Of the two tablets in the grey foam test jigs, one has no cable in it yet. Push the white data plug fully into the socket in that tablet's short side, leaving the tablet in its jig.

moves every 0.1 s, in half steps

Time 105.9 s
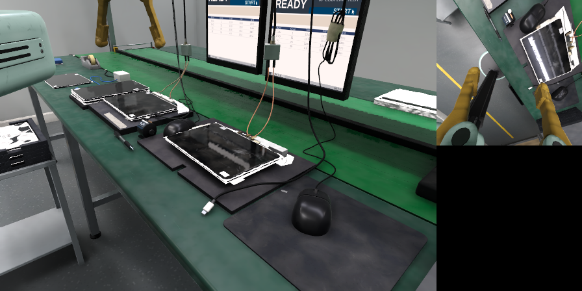C526 R457518397500600500600500490100e438428362

hold
R500504500
R500512500e500512500
R500526500e498526499
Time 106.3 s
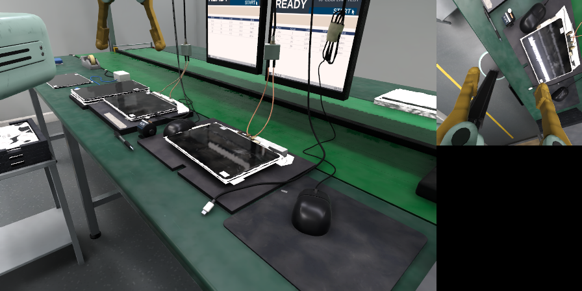C526 R457520397500600500600500490100e438428362

R500538500e500538500
R500548500e501544503
R500552500e502546504
R500548500e501544503
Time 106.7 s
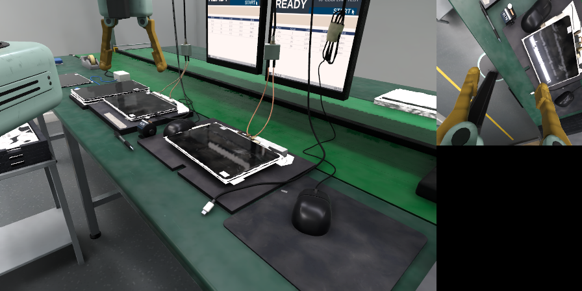C526 R457530397500600500600500490100e438438363

R500542500e500542500
R500540500e498542499
R500540500e498542499
R500542500e500542500
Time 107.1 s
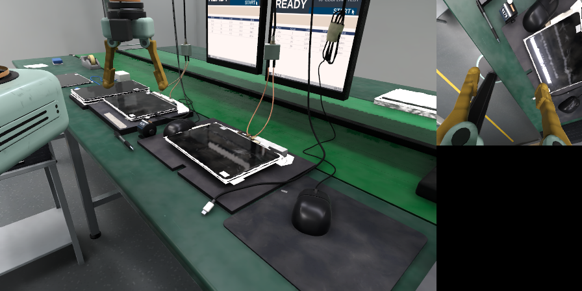C526 R457539397500600500600500490100e438447363

R500542500e500542500
R500540500e500542500
R500542500e500542500
R500542500e500542500
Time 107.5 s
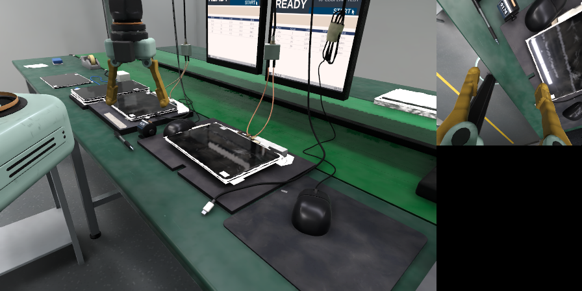C526 R457548397500600500600500490100e438456363

R500542500e500542500
R502540501e500542500
R502536501e499540497
R500528500e497538493
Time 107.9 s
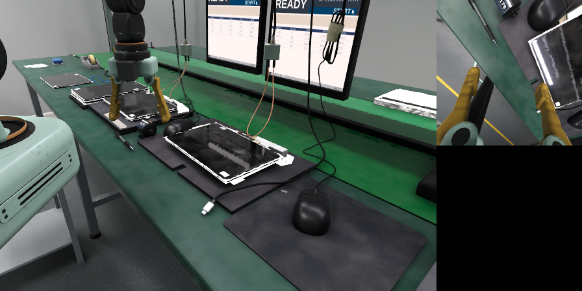C526 R457556397500600500600500490100e438465363

R500516500e497522493
hold
hold
hold
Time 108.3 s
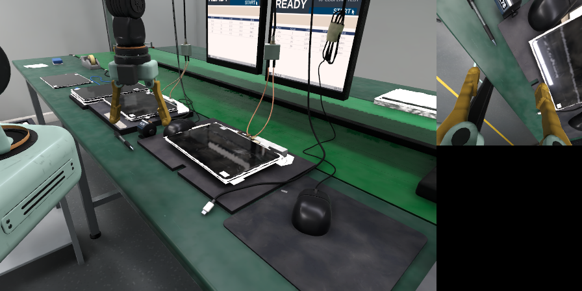C526 R457557397500600500600500490100e438468362

hold
R525502473512510503460
R551502447524518503460
R563502435529522501460
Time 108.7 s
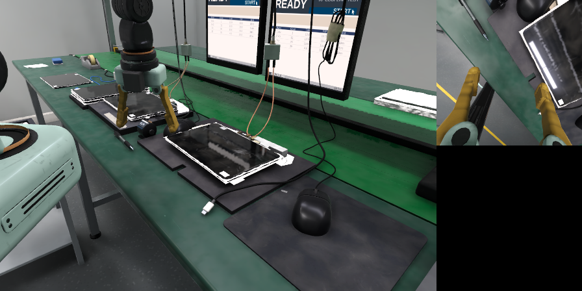C526 R464558390499599512598504482094e439465357

R563502435531522500500
R563504435529524499460
R562506437527524498460
R564510436526524495500
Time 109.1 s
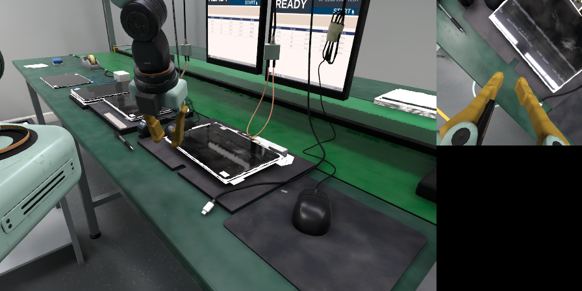C526 R477558377503594534594510467020e444464346

R565512434526524495500
R565516434527524493500
R564520436527522493500
R560526440525520494500
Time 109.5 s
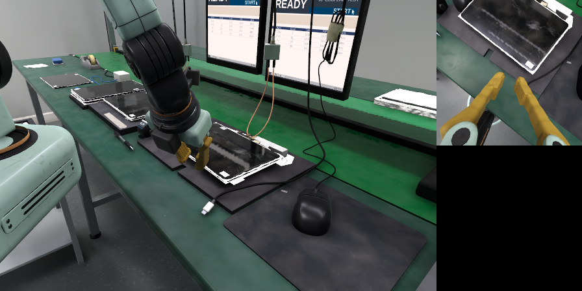C526 R490562363513584552588515454020e454468336

R553532448520518494500
R538538464510512495500
R521536480
R510522492
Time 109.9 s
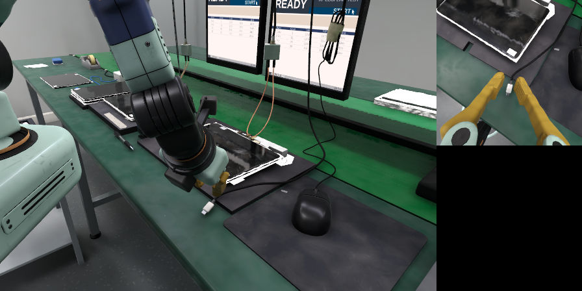C526 R497570356518580557585516450020e463477328

hold
hold
hold
R500520500500498500500
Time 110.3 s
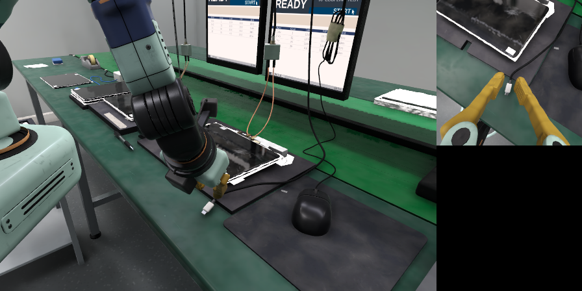C526 R497570356519580557585516450020e463477328

R499540502497494501500
R500542500
R500530500497496501500
R500516500
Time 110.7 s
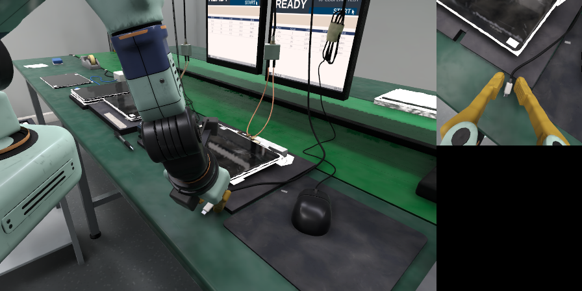C526 R497578356516581556587516453020e468483327

hold
hold
hold
R500500500499500502491
hold
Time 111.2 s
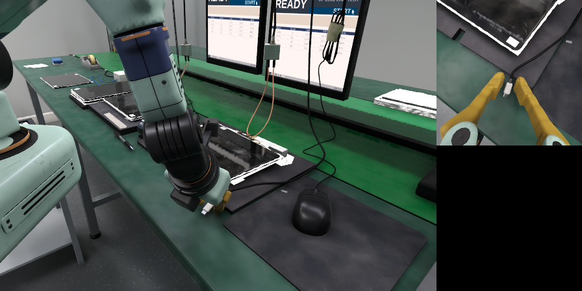C526 R497578356516581556587516452020e468483327

hold
hold
hold
hold
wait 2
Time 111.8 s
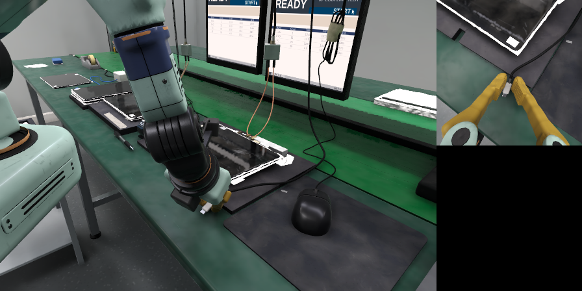C526 R497578356516581556587516452011e468483327

R500502500
R500504500
R501504498500500500494
R501504498500500500494
